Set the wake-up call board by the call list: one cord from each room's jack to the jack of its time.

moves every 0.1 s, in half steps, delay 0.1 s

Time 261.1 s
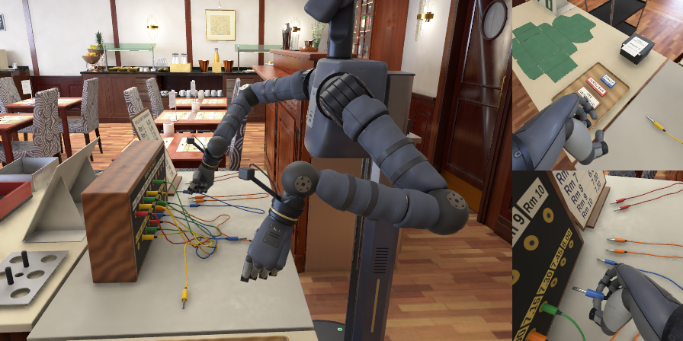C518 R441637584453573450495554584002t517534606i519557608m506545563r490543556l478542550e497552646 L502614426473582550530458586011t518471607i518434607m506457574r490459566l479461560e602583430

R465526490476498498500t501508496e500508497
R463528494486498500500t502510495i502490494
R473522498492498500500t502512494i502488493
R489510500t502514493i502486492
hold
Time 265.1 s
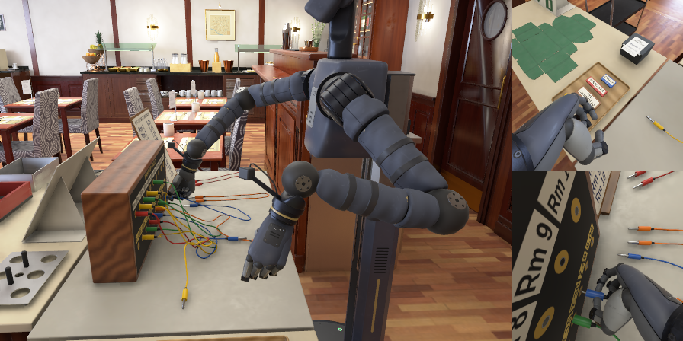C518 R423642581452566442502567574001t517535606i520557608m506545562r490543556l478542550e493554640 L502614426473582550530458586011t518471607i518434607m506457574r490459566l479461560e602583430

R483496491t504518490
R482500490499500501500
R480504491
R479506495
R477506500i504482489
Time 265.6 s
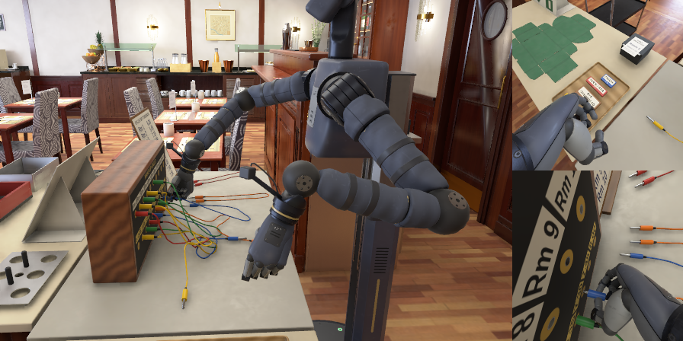C518 R422642581452566442502567574001t515535605i519557607m506545563r490543556l478542550e492555638 L503614426473582550530458586011t518471607i518434607m506457574r490459566l479461560e602583430

R476504504
R473500507
R472498508
R470494507
R473494501
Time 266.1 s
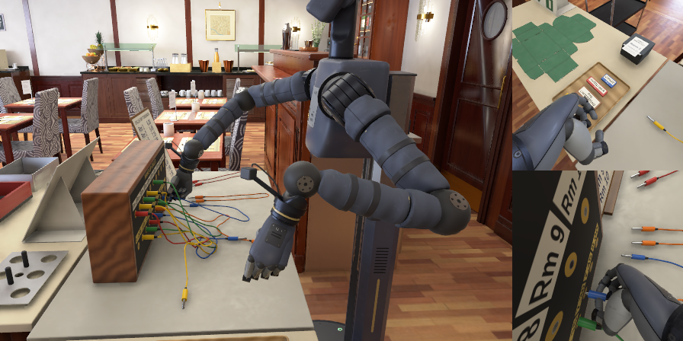C518 R421642581452566442502567574001t514535605i519557607m506545563r490543556l478542550e492555638 L503614425473582550530458586011t518471607i518434607m506457574r490459566l479461560e602583430

R477498497
R490498498e494492494 L496500501
R506498500
R508500500
hold
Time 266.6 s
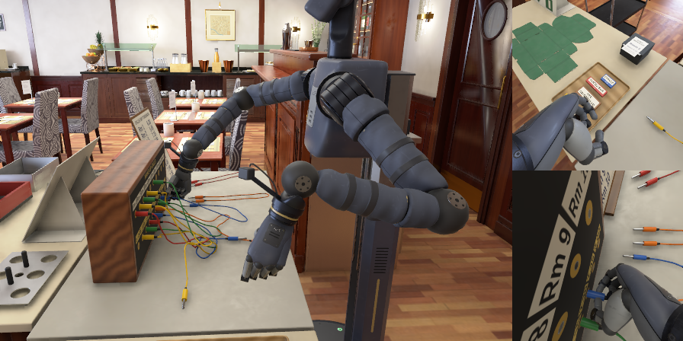C518 R420642581452565442502567574001t516535606i518557608m506545563r490543556l478542550e491554638 L502614426473582550530458586011t518471607i518434607m506457574r490459566l479461560e602583430

R506498500t504516491i504484490
Rt503514493i503486492
Rt503517491i503484490 L501500501
Rt503518489i504482488
Rt502510495i502490495
R504500499t500499500i499500500 L503498500
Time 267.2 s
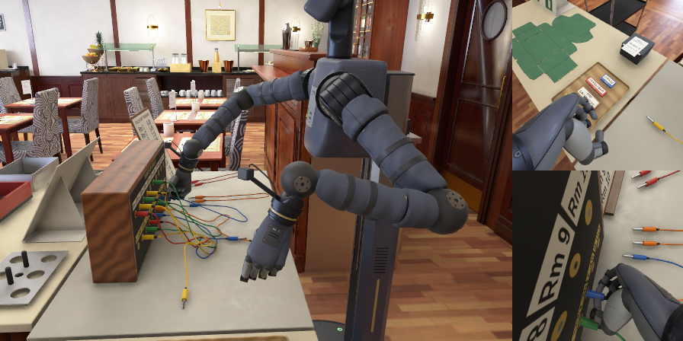C518 R420642581452565441501567574002t516535606i519557608m506545563r490543556l478542550e491554638 L502614426473582550530458586011t518471607i518434607m506457574r490459566l479461560e602583430

Rt500498500i499501500
Rt500497501i499503499
Rt500496500i500503499
Rt500494501i499507499m500499503r500499502l500499501
Rt500496500m500499506r501496504l501497503
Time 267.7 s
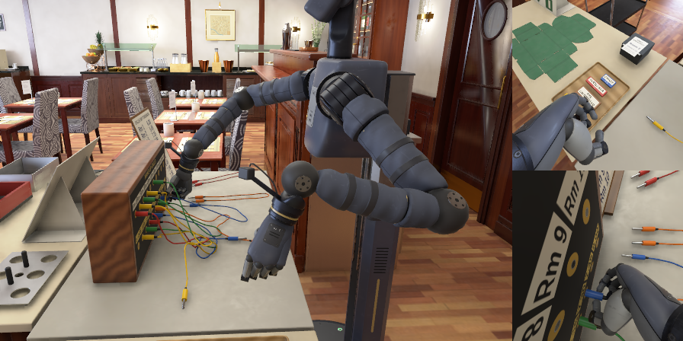C518 R421642581452565441501567574007t516531607i518560608m506545563r490543556l478542550e491554638 L502614426473582550530458586011t518471607i518434607m506457574r490459566l479461560e602583430

Rt501499500r500499505l500498504
Rt501501499i500501500m500500506r500499503l501498506
Rm500500505r500501505
Rm500499505l501500504
hold
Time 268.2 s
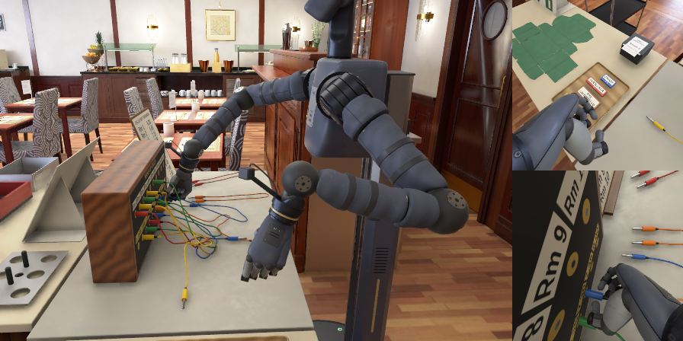C518 R421642581452565441501567574012t517528606i517566608m506544572r490541562l478539557e491554638 L502614426473582550530458586011t518471607i518434607m506457574r490459566l479461560e602583430

R507494504r500500502l500500502
R517486512
R531476520503500500500r500499501 L500500500
R546468525506500500500r500499501
R558466530508498500500
